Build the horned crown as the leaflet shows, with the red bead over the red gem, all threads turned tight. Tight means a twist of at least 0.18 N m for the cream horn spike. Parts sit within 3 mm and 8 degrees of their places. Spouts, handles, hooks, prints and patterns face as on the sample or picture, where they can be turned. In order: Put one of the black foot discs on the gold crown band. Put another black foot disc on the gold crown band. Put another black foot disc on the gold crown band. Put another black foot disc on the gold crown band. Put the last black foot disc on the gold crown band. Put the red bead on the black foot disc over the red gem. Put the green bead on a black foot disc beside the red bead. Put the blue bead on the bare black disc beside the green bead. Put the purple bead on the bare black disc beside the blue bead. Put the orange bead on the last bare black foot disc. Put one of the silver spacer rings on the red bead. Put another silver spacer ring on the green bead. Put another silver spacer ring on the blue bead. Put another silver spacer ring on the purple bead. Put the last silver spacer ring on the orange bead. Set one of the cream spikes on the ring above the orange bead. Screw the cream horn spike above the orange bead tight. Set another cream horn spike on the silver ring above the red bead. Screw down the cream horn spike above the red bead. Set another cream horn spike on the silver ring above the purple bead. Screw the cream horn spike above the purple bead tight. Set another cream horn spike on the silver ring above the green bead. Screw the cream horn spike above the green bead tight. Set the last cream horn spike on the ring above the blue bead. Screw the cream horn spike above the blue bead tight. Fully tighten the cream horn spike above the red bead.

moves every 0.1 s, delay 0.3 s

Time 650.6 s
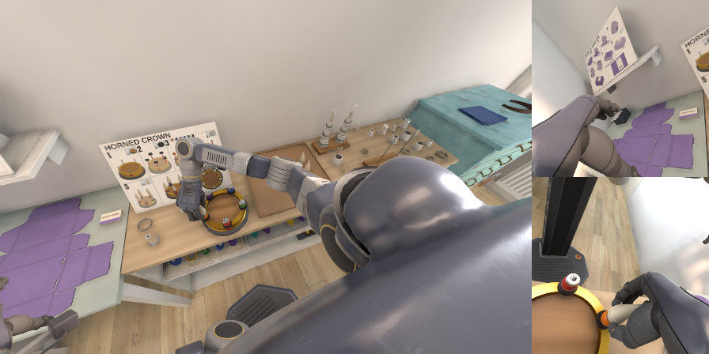C552 R441647327500600500477500403020t514528624i524563626m507562626r490540561l479539555e513600332 L377609259455583534566556450096t515512623i521394624m504394625r487393622l472396602e479624236 E463552

R501500499500552500500
R501500499500552500500
R501500498500551500500t505515496m499492497r499501499l500501499
R501500498500551500500
R501499498500552500500
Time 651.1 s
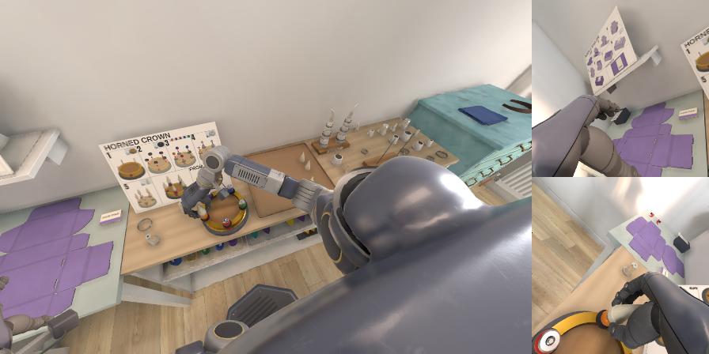C552 R441647328500600500407501463020t514528624i524563626m507562626r490541557l479540552e534616322 L377609259455583534566556450096t515512623i521394624m504394625r487393622l472396602e478623236 E463552

R501499498501552500500m500493497r500501499l500501499
R500500497501551500500
R500500497500551500500e476501497
R500500497500551500500
R500499498501546499500
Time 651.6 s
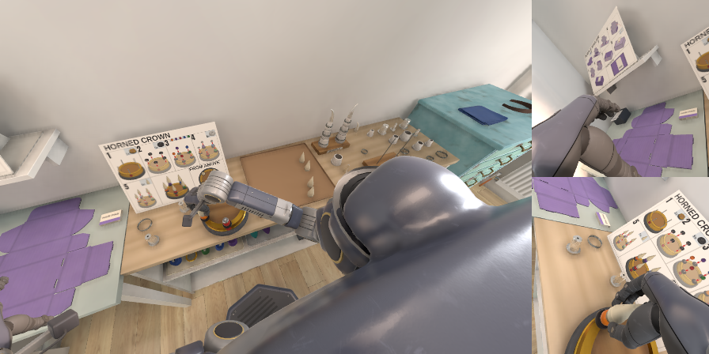C552 R441647328500600500417500556020t515528624i524563626m506562625r490542556l478542551e535627304 L377609259455583534566556450096t515512623i521394624m504394625r487393622l472396602e478623236 E463552

R499499498501536499500
R499499498501523500500t502508499i499495499m500497499
R499499498500510500500t500501500i500501500m500500501
Rt501499500i500502500m500501500
Rt501498500i500503500m500502500
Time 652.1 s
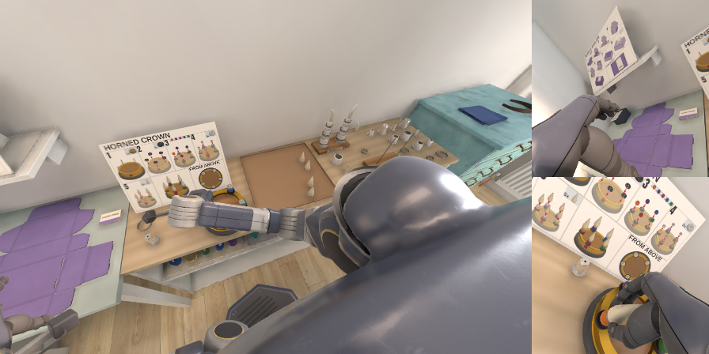C552 R441647328500600500482500598020t515528624i524563626m506562625r490542556l478542551e520626305 L377609259455583534566556450096t515512623i521394624m504394625r487393622l472396602e478624236 E463552

Rt501497500i500504500m500504499
Rt501496499i500506499m500507499r500499502l500499501
Rt500497499i500504499r500497503l501497503
Rt501500500i500502500m500503500r500499506l500499504
R501499499500494500500t500501500r500499504l500499503
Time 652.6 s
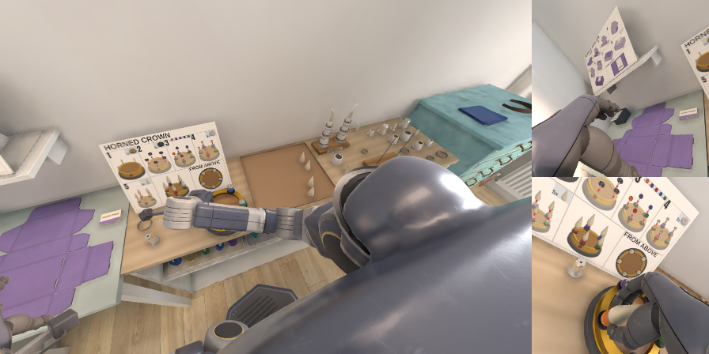C552 R441647328500600500487500599028t515524625i524567626m506566626r490542556l478542551e518625305 L377609259455583534566556450096t515512623i521394624m504394625r487393622l472396602e478624236 E463552

R501499499500484500500r500500503l500501504
R501500499500471500500t500501500r500500502l501499504e525505498
R501500499500458500500r500500502l501499504
R502500499500451500500r500500502
R501499499500449501500r500500502e528501502
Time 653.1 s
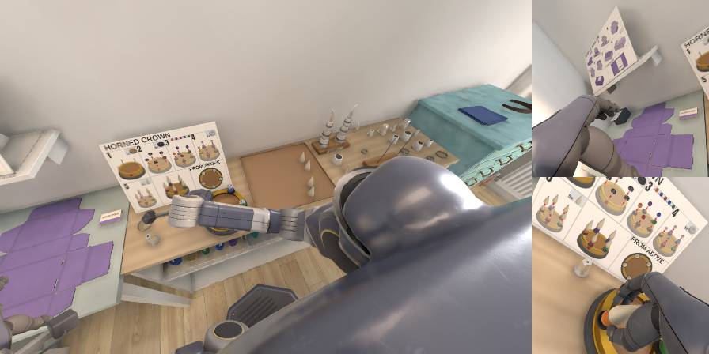C552 R441647327500600500470500596032t515523624i524570626m507570625r490540562l478540556e520626304 L377609259455583534566556450096t515512623i521394624m504394625r487393622l472396602e478624236 E463552

R500499500500449501500r500500502
R500499500500449500500
R501500500500449500500
R501500500500449501500
R501499499500448500500
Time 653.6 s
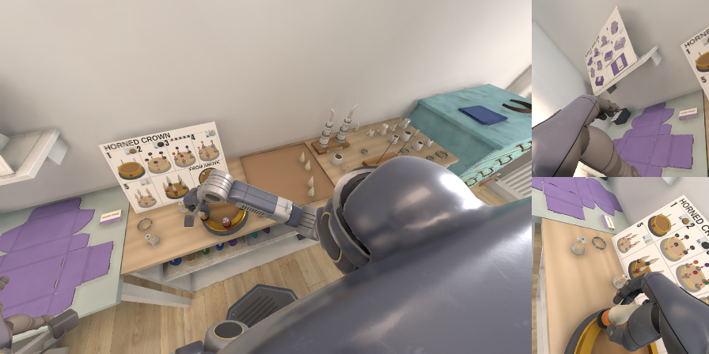C552 R441647327501600500406500534032t515524624i524570626m507570625r490540565l479539560e535627305 L377609259455583534566556450096t515512623i521394624m504394625r487393622l472396602e478624236 E463552

R500498499500448500500
R500498499499449500500
R500499499499449500500
R500499499500448500500
R500499499500448500500e455466515
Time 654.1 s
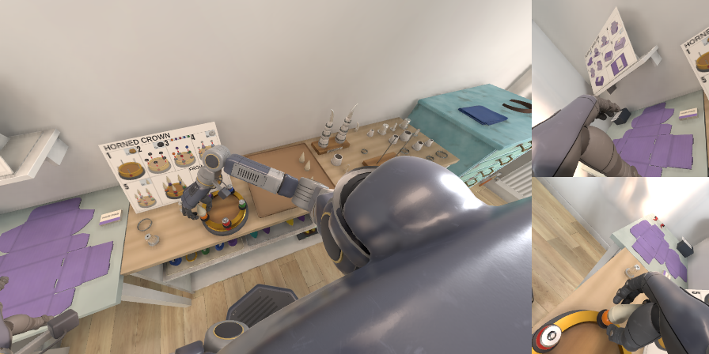C552 R441647328500600501419501442032t515524624i524570626m507570625r490540566l479539560e533615323 L377609259455583534566556450096t515512623i521394624m504394625r487393622l472396602e478623236 E463552

R500499499500455500500t500504500i500494500m500495500
R500499499500466501500
R500499498500478500500t500504500i500493500m500495500
R500499499500490500500t500499500i500494500m500495500
Ri500498500m500495500
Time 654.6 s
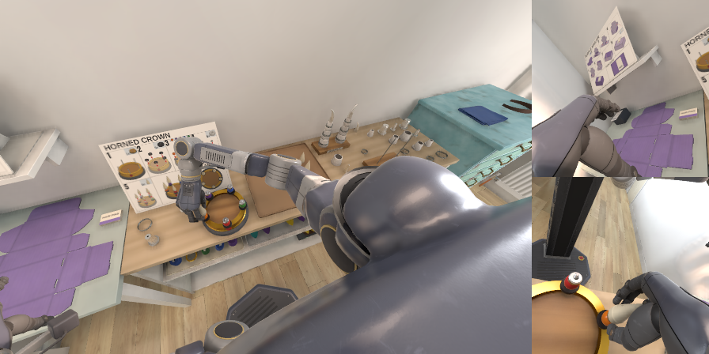C552 R441647327500600500496500400027t515526624i524567626m507568625r490540566l479539560e513599333 L377609259455583534566556450096t515512623i521394624m504394625r487393622l472396602e479623236 E463552

Rm500495500
R501500500t500506499i499494498m500498499
R501500500500506500500t501513497i498491497m499496497r500501498l500500498
R501500500500516500500t501520495i498488497m499492496r500500497l501500497
R501500500501529500500t502520494i498488496m499491496r500500497e528515501
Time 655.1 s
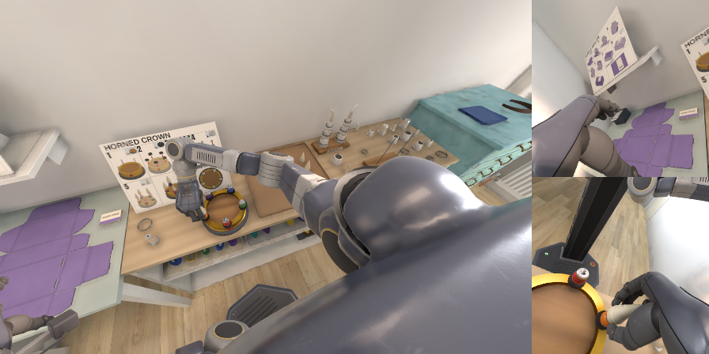C552 R441647327500600500510500400023t515525624i524564626m507562626r490540566l479539560e507596332 L377609259455583534566556450096t515512623i521394624m504394625r487393622l472396602e479623236 E463552

R501500500501542500500r500500497l501501497
R501500500500549500500t503517495m500492497r500500497
R501500500500551500500t504519494i498488496m500491496r500500497l500500498e543529485
R501500500500551500500r500500497l500500498
R502500499500551501500l500500498
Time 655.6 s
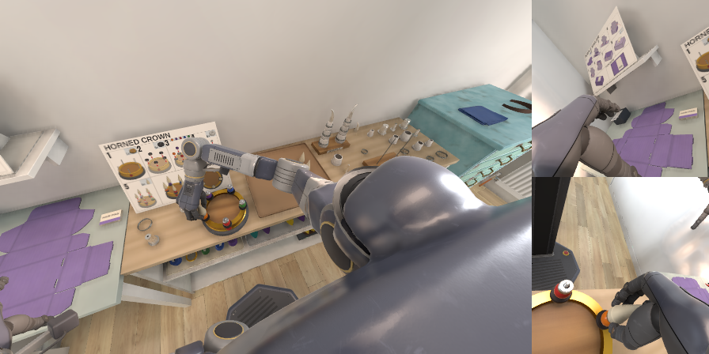C552 R441647327500600501460501408019t513528624i524562626m506562625r490540562l479540556e518602332 L377609259455583534566556450096t515512623i521394624m504394625r487393622l472396602e479624236 E463552

R502500499500552501500r500501498l500501498
R501500498500552500500
R501500498500551499500
R501500498500551500500t505519495r499501498l500501499
R501500498501551500500
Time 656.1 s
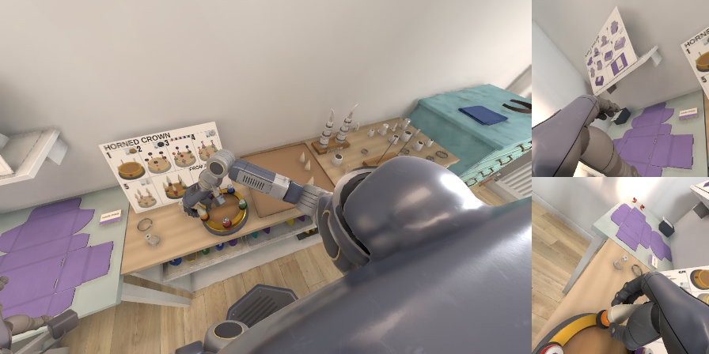C552 R441647328500600500402500482019t514528624i525562626m506562625r490541558l479540553e537618319 L377609259455583534566556450096t515512623i521394624m504394625r487393622l472396602e478624236 E463552

R500499498501551499500e481507486
R500500497500551499500i497487496m500492497r500502499l500501499
R500500498500551499500
R500499498501546499500
R500499497501536499500e470492507
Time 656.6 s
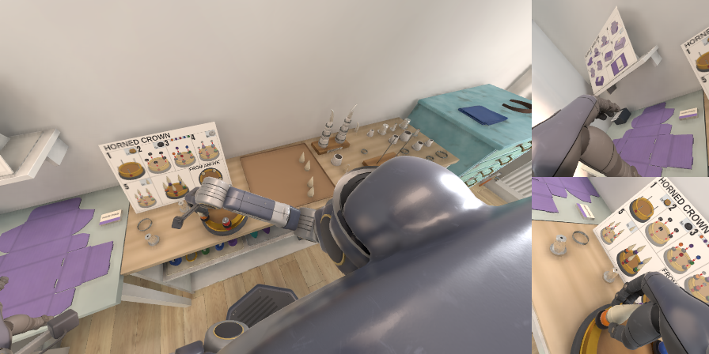C552 R441647328500600500429500570020t514528624i525562626m506562625r490542556l478541551e533628304 L377609259455583534566556450096t515512623i521394624m504394625r487393622l472396602e478624236 E463552

R500499497501523500500t503510497i499494498m500496498
Rt501500500i501500500m500499500
R499499498500502499500t500498500i500502500m500501500
Rt500497500i500503500m500502500
Rt501497500i499503500m500504500
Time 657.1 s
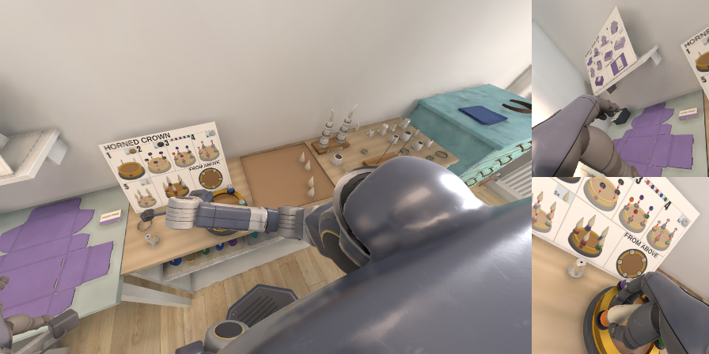C552 R442647328499600500487499599021t514527624i524563626m506563625r490543556l478542551e519625306 L377609259455583534566556450096t515512623i521394624m504394625r487393622l472396602e479623236 E463552

Rt501496500i500506500m500505500r500499502l500499502
R501500499t501499500m500505499r500496504
Ri500503499m500503500r500499505l501498505
Rm500501500r500499503l501499503
Rt500501500r500501505l501498504
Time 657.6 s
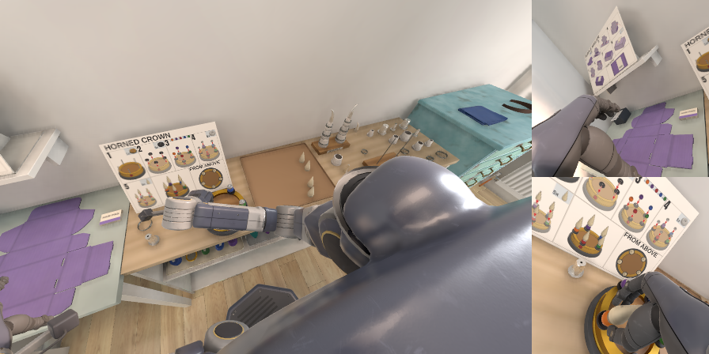C552 R441647328500600500487500599031t514522624i524569626m506568625r490542557l478542552e518625306 L377609259455583534566556450096t515512623i521394624m504394625r487393622l472396602e479623236 E463552

R501500499500494500500l501498503
R501500499500484500500
R501499500500471500500r500500502l500500502
R501500500500458500500e533506497
R501500499500451500500
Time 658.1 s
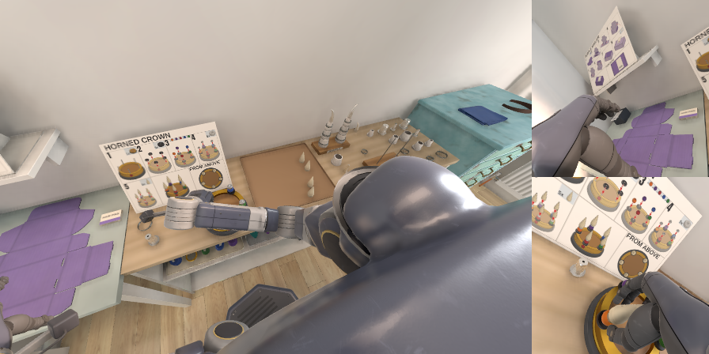C552 R441647327500600500480500598032t515523624i524570625m506570625r490541564l479538558e519625306 L377609259455583534566556450096t515512623i521394624m504394625r487393622l472396602e479624236 E463552

R501499499500449501500r500499501
R500499499500449501500
R500499500500449500500e516486525
R501499500500449500500
R501499500500449500500
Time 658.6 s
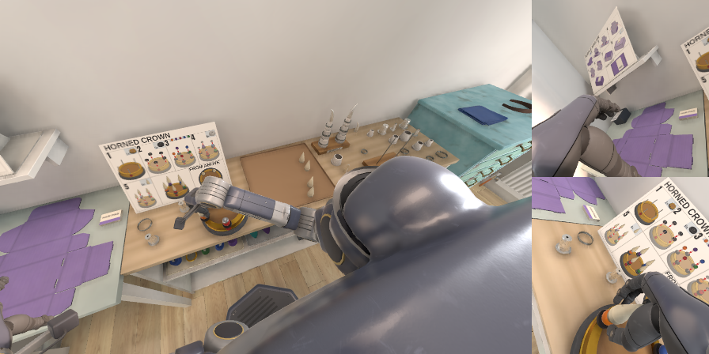C552 R441647327500600500414500551032t515523624i524570625m506570625r490540566l479539559e533627304 L377609259455583534566556450096t515512623i521394624m504394625r487393622l472396602e478624236 E463552

R500500499499448500500
R500499499499448500500
R500498499499449500500
R500499499500449500500
R500499499500448501500
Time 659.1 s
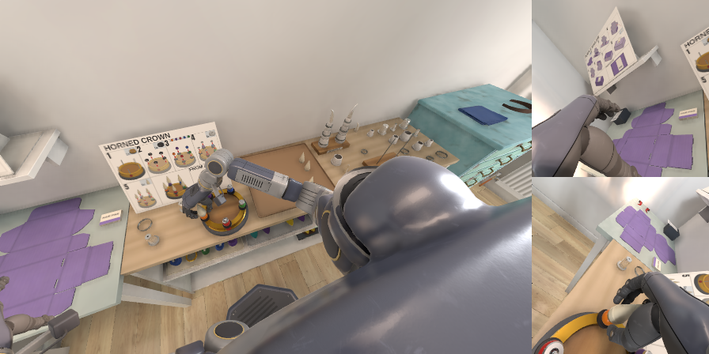C552 R441648327501600500409501458032t515523624i524570625m506570625r490540566l479539559e536617320 L377609259455583534566556450096t515512623i521394624m504394625r487393622l472396602e478623236 E463552

R500499499500448501500
R500499499500455500500t500505500i500496500m500495500
R500499499500465500500e466477503
R500499499500478500500i500496500m500495500
R501499499500491500500t500499500i500496500m500495500
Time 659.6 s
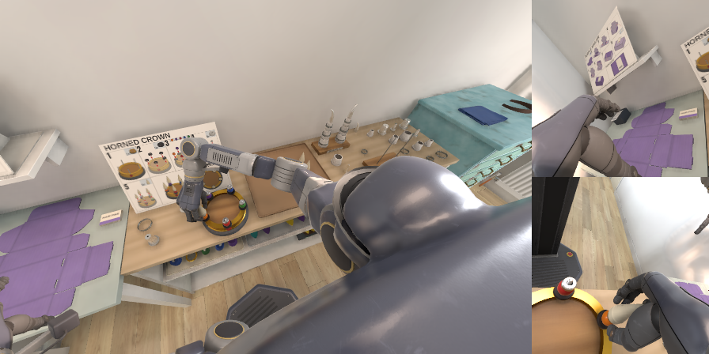C552 R441647327500600500482500402031t515524624i524570625m506570625r490540566l479539559e517601332 L377609259455583534566556450096t515512623i521394624m504394625r487393622l472396602e479623236 E463552

Ri500496500m500495500
Ri500495500m500500499
Rt500504499i500499500m500498499
R501500500501506500500t501513497i499497499m500495498r500500498l500501499
R501500500500517500500t502516496i499495498m500492497r500500497l501500497
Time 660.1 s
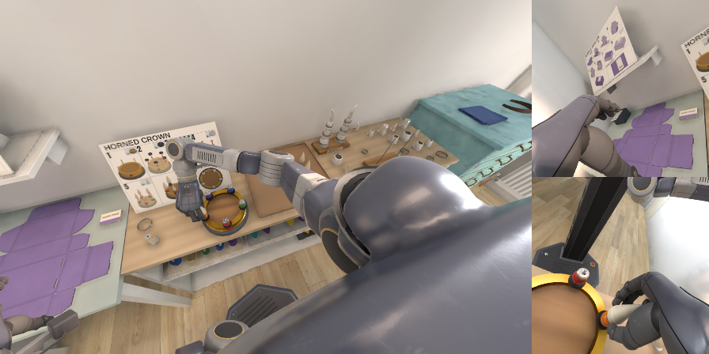C552 R441647327500600500510500400024t515525625i524564625m506563626r490540566l479539559e507595333 L377609259455583534566556450096t515512623i521394624m504394625r487393622l472396602e479623236 E463552

R501500500500530500500i499494498r500500497l501501497
R501500499500543500500i499494498m499492497r500500497e540523497
R501499499500550500500t502514496i499493498m499491497r500500497l500500498
R501499499500552500500t503516496r500500497l500500498
R501500499500553500500t504518495i498492497m500490496r500500497l500500498
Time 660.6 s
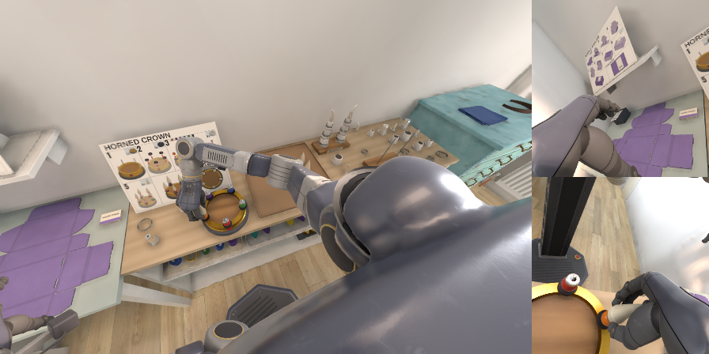C552 R441647327500600500476500403021t514528624i524563625m507563625r490540563l479540556e514599333 L377609259455583534566556450096t515512623i521394624m504394625r487393622l472396602e479624236 E463552

R501500499500553500500t504519494i498491497r500501497l500501498
R501500499500553500500m500489496l500501498e524526472
R500499499501553500500r500501498l500501498
R500499498501553500500t505516496i498492498m500490496
R500500499500553500500t506518495i498491498m499489496r499501498l500501499
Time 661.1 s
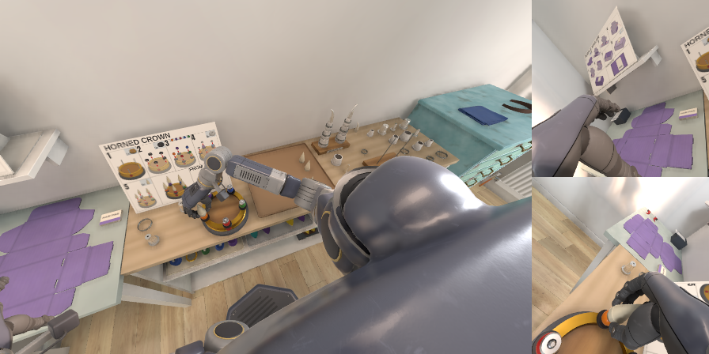C552 R441647328500600500406500467019t513529624i524563625m506563625r490541559l479540553e535615322 L377609259455583534566556450096t515512623i521394624m504394625r487393622l472396602e479623236 E463552

R500499499500547500500
R501499499500535500500t509519494i498492497r500501499
R501500500500527500500m500489495r500502499
R501500500501525499500
R501499500501525499500
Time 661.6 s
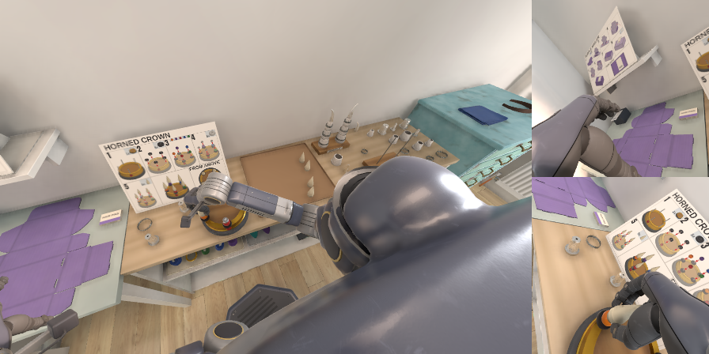C552 R441647327499600500416500555019t510529624i524562625m506563626r490542556l478542551e536626307 L377609259455583534566556450096t515512623i521394624m504394625r487393622l472396602e478624236 E463552

R501499500500524500500t511518495m499488495e484496505
R501499500500524500500
R501499500500525500500t513519495
R501499500500525500500
R501499499500524500500
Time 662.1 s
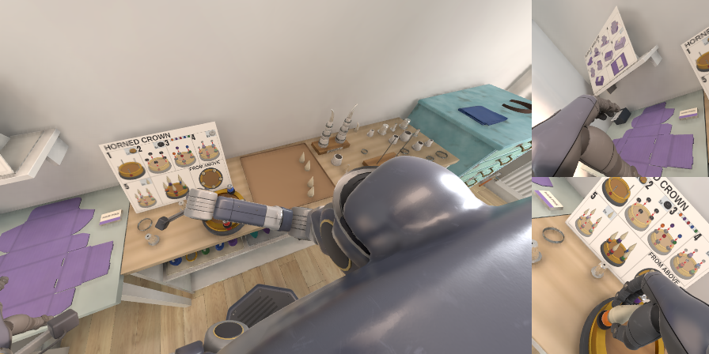C552 R441647327500600500449500586019t510529623i524562625m506564626r490543556l478542551e529627305 L377609259455583534566556450096t515512623i521394624m504394625r487393622l472396602e479624236 E463552

R500499498500518500500
R499500498500509500500t514519494i498491497m500492497
hold
hold
R500500499500500500500
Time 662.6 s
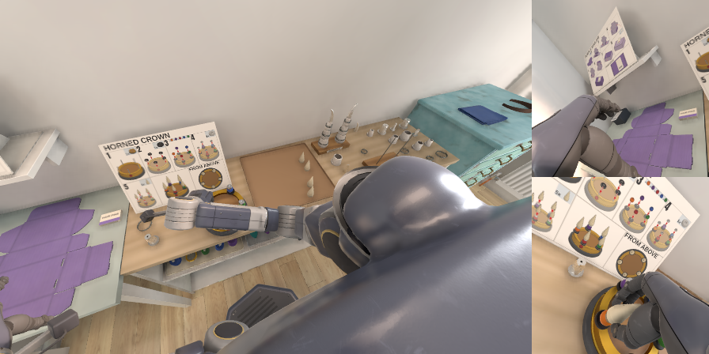C552 R442647328500600501486499599018t510529624i524563625m506561625r490543556l478542551e519625306 L377609259455583534566556450096t515512623i521394624m504394625r487393622l472396602e478623236 E463552

hold
hold
Rt515519494i497489497
R500500499500500500500
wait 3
Rt513519494
Rt507509498i499495498m500496498
R498500498499501500500t500499500i500501500m500501500
Rt500498500i500502500m500502500
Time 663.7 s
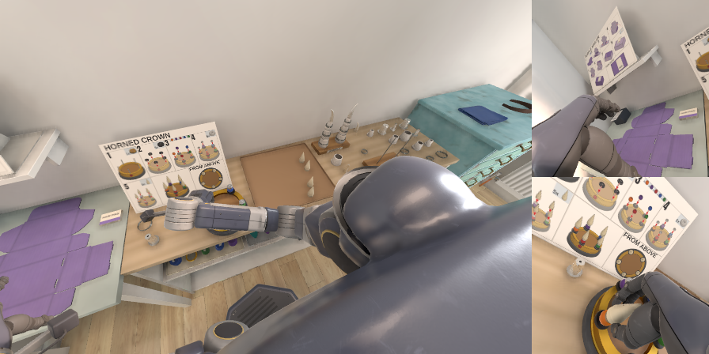C552 R442647328500600501486499599018t510529624i524563625m506561625r490543556l478542551e518625306 L377609259455583534566556450096t515512623i521394624m504394625r487393622l472396602e478624236 E463552

Rt501497500i500503500m500503500
Rt502497500i500504500m500503500
Rt503492500i500508500m500510500r500498502l500499502
Rt504494500m500511500r500499504l501498503
Rr500498507l501498506
Rt502499500m500502500l500500504
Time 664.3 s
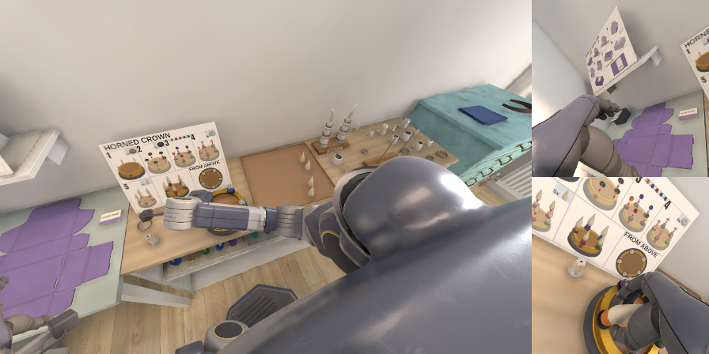C552 R441647327500600500487500599025t510526624i524567625m506565625r490543556l478542551e518625306 L377609259455583534566556450096t515512623i521394624m504394625r487393622l472396602e478624236 E463552

Rr500500504l500500503
Rt501500501r500500502l500500502
Rr500500502
R501499499500493500500
R501499499500482500500r500500502l501500501
